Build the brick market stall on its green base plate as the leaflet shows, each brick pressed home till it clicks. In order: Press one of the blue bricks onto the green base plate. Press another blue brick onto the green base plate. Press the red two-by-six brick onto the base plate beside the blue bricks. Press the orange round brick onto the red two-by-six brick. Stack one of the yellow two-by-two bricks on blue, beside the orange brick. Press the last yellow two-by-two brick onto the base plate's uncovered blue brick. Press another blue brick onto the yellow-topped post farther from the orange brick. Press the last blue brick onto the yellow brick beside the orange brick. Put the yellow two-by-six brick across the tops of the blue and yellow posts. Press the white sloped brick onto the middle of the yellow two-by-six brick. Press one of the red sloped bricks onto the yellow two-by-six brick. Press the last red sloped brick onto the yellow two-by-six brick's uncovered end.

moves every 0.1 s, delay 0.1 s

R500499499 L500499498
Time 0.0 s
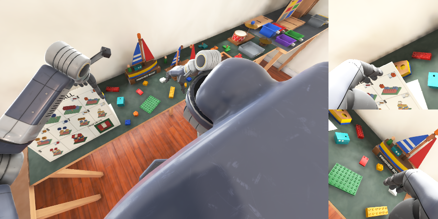C560 R522618354500600500426500567096t515488623i521606624m504606625r487607622l472604602e557625292 L432598331500600500574500433096t515512623i521394624m504394625r487393622l472396602e410571250

hold
Li501500500r500511501l500502501
Li502500500m501500500r500542494l502524507
Lm502500500r502564467l506554496
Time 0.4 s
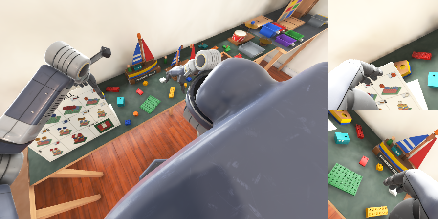C560 R522618354500600500426500567096t515488623i521606624m504606625r487607622l472604602e557625292 L432598330500600500574500433096t515512623i522394624m504394625r487399622l472397603e410571250

Li502500500r503553447l507562468
Lr502525453l504539454
Lr501504475l502513464
hold
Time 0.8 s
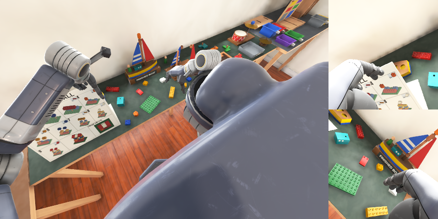C560 R522618354500600500426500567096t515488623i521606624m504606625r487607622l472604602e557625292 L432598330500600500574500433096t515512623i524395624m506394625r490460571l478462570e410571250

Lr500500498
Lr500500498l501500498 B502503497
B507509489
R499499498 Ll500500498 B515518478
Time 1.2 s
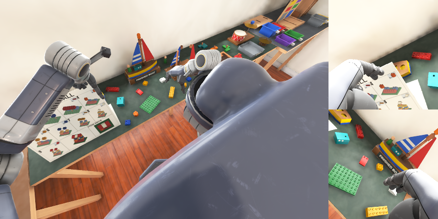C560 R522618354500600500426500567096t515488623i521606624m504606625r487607622l472604602e557625292 L432598330500600500574500433096t515512623i524395624m506394625r490460567l479461563e410571250

Ll500500498 B522526467
B528534457
B534540450
L500500499l500500499 B538544444
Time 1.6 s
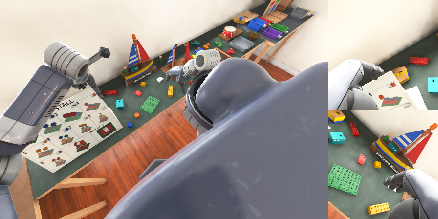C560 R521618354500600500426500567096t515488623i521606624m504606625r487607622l472604602e558625293 L431598330500600500574500433096t515512623i524395624m506394625r490460566l479461560e412571248

B541546440
B542547438
B542547438
B541546440
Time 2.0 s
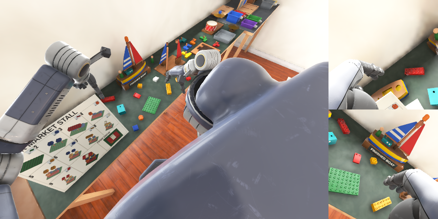C560 R522618354500600500426500567096t515488623i521606624m504606625r487607622l472604602e559625294 L432598331500600500574500433096t515512623i524395624m506394625r490460566l478461560e413571248

B538543445
B533539451
B527533458
B521525467
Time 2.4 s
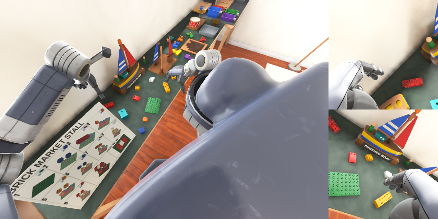C560 R522618354500600500426500567096t515488623i521606624m504606625r487607622l472604602e559625293 L433598331500600500574500433096t515512623i524395624m506394625r490460566l478461560e413571249

B514517478
B507509489
hold
hold
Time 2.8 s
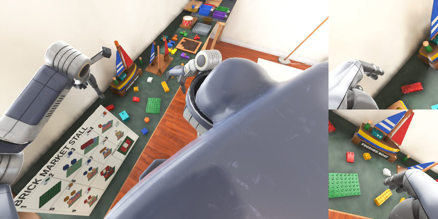C560 R523618354500600500426500567096t515488623i521606624m504606625r487607622l472604602e558625292 L433598330500600500574500433096t515512623i524395624m506394625r490460566l478461560e411571250

hold
hold
hold
hold
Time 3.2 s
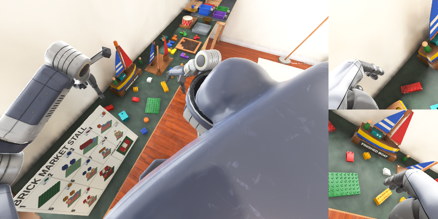C560 R522618354500600500426500567096t515488623i521606624m504606625r487607622l472604602e557625292 L432598330500600500574500433096t515512623i524395624m506394625r490460566l478461560e410571250

hold
hold
L499500497t500499500i500501500m500501500
L489504492t500491501i500512501m500509500
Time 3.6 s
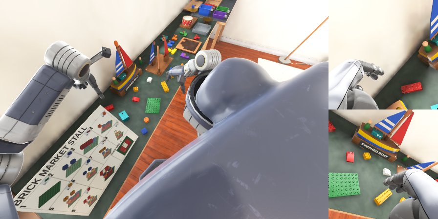C560 R522618354500600500426500567096t515488623i521606624m504606625r487607622l472604602e557625292 L432598330500600500574500433096t515512623i524395624m506394625r490460566l478461560e410571250

L477509485t500488501i500515501m500512500
L468513478500504500500t500485501i500514500m500512500
R499499498 L464515473500509500500t500488500i500512500m500512500e476515457
L462517470501514500500t500488500i500512500m500512500e477516449
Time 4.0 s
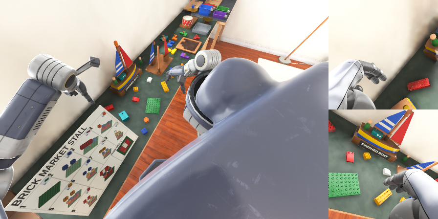C560 R522618354500600500426500567096t515488623i521606624m504606625r487607622l472604602e557625292 L421603323500600500571500429075t515498624i524411625m506406625r490460566l478461560e405575241

L462518468501517500500t500486500i500513500m500512500e481519443
L462519467501519501500t500488500i500505500m500512500e487519441
L463519467501521501500t500496500i500504500m500505500e493518442
L464521467501522500500t500498500i500502500m500505500e499516446
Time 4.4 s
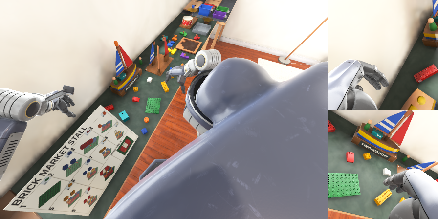C560 R522618354500600500426500567096t515488623i521606624m504606625r487607622l472604602e557625292 L405611310499600501550501413047t515484624i524423625m506421625r490460566l478461560e397583217

L464521467501521500500t500498500i500503500
L465522466501519500500t501485498i499508499m500508498r500499498l501499498
L466523466500517500500t500497500i500502500m500502500r500499500l501500500
L466524467500512501500t500502500i500499500m501500500e509509470
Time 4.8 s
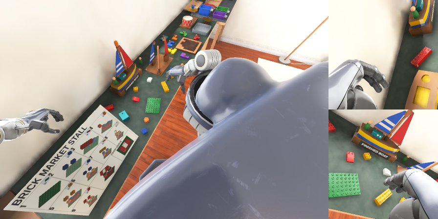C560 R522618354500600500426500567096t515488623i521606624m504606625r487607622l472604602e557625292 L389621295500600503521503402034t516477624i523428625m506427624r490460565l479461559e398590195

L467524467500507501500r500500501e509508474
L468525466500504500500m500498500e511509478
L468525466t500501500i500499500e511509482
L469527467e511509486
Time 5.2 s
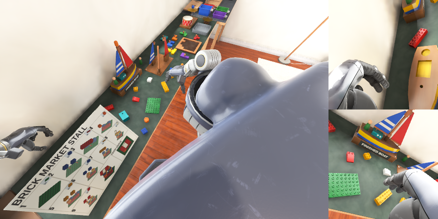C560 R522618354500600500426500567096t515488623i521606624m504606625r487607622l472604602e557625292 L374632281500600503512503401042t515482624i524425625m506425625r490460566l479461560e403594183

L469528468e509508489
L470529468e508507492
L471529469e507507495
L473530470e505506498
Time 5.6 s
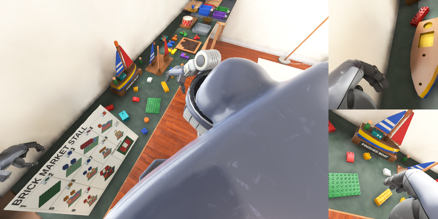C560 R522618354500600500426500567096t515488623i521606624m504606625r487607622l472604602e557625292 L361645267500600503511503401042t515482624i524425625m506424625r490460566l479461560e407598178

L476529473e503504501
L481527478
L486525484
L493521491
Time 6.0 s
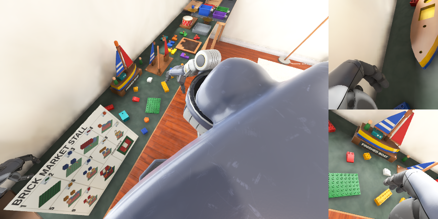C560 R522618354500600500426500567096t515488623i521606624m504606625r487607622l472604602e557625292 L351658256500600503511503401042t515482624i524425625m506424625r490460566l479461560e409600178

L498516497
L501509500
hold
hold
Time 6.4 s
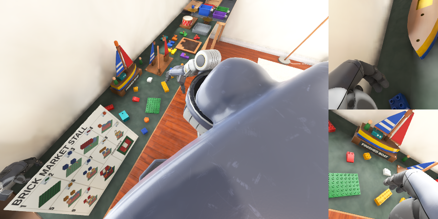C560 R522618354500600500426500567096t515488623i521606624m504606625r487607622l472604602e557625292 L349664254500600503511503401042t515482624i524425625m506424625r490460566l479461560e410602181

hold
hold
hold
L501498499
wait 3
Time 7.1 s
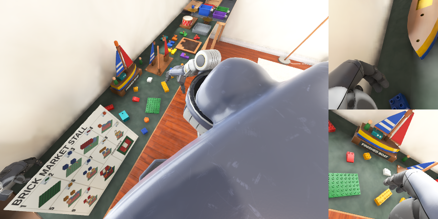C560 R522618354500600500426500567096t515488623i521606624m504606625r487607622l472604602e557625292 L350664254500600503511503401042t515482624i524425625m506424625r490460566l479461560e410602181

L502508500
L502516500
L502519500
L501518500
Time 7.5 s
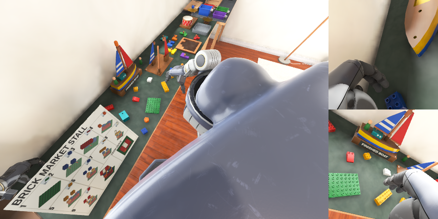C560 R522618354500600500426500567096t515488623i521606624m504606625r487607622l472604602e557625292 L350668254500600503511503401042t515482624i524425625m506424625r490460566l479461560e410603182

L501514500
L500508499
L501503499
hold
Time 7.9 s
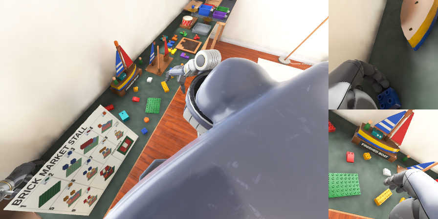C560 R522618354500600500426500567096t515488623i521606624m504606625r487607622l472604602e557625292 L350674254500600503511503401042t515482624i524425625m506424625r490460566l479461560e411605184

hold
Lt500496500i500504500m500504500
Lt500488500i500512500m500511500
Lt500488500m500511500
Lt500497500i500501500m500501500
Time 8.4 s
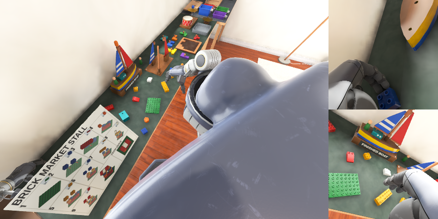C560 R522618354500600500426500567096t515488623i521606624m504606625r487607622l472604602e557625292 L350674254500600503511503401034t515478624i524429625m506428625r490460566l479461560e411605185

Lt501485496i499505498m500505498r500500498l500500498
Lt503469488i498513495m500512494r500500497l500500497
L500498500t505461483i497520493m499518492
L501490500t504464484m499518492r500500497l501500497e498496495
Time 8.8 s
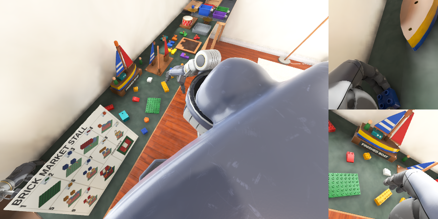C560 R522618354500600500426500567096t515488623i521606624m504606625r487607622l472604602e557625292 L350674254500600503511503401026t515473624i524432625m506431625r490460564l479461558e411605184

L501481500t504463483i497522492m499521491r500500497e498494492
L503472502l501499498e497493490
L507466507r500500497l500500498e497492490
L514462513500501500500e497492490
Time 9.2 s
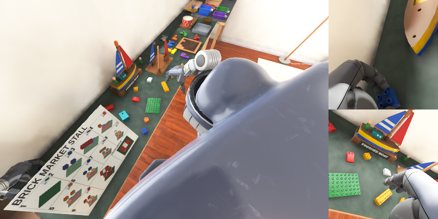C560 R522618354500600500426500567096t515488623i521606624m504606625r487607622l472604602e557625292 L350666255500600503511503401025t515472624i522432625m506432625r490460561l479461555e410603181

L520461518m499520492r500499497l500500498e496492492
L525462520500501500500e496493494
L528463521500502500500e496493496
L531466521i499522493r499499498l500499499e496493499
